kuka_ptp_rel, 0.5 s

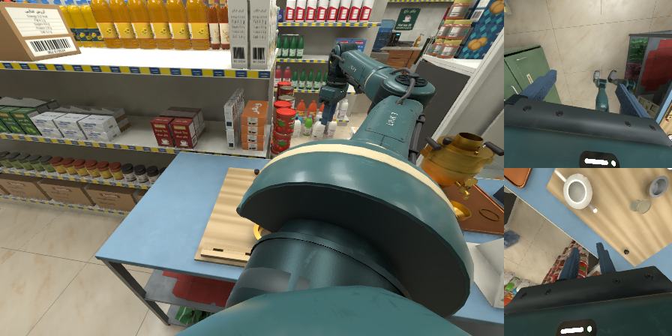R joints 66 107 -63 47 -88 97 139, 125 -796 1090, 0 -1 -100, 29 96 -1, 31. L joints -34 126 35 94 119 -84 24, 452 370 1133, 0 0 -100, 0 -100 0, 110. Torso joints 442. Base. Head -63 38. Camera 69 -77 1383, 36 -70 -62, -89 -46 0

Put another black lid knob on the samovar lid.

R: PTP_REL {A1 0.08, A2 0.14, A3 -0.11, A4 0.12, A5 0.09, A6 -0.03, A7 -0.01}
L: PTP_REL {A1 0.18, A2 -0.14, A3 -0.04, A4 0.18, A5 -0.06, A6 -0.04, A7 0.06}
SET_base({forward 78.8, left 24.5, turn_left -0.07})
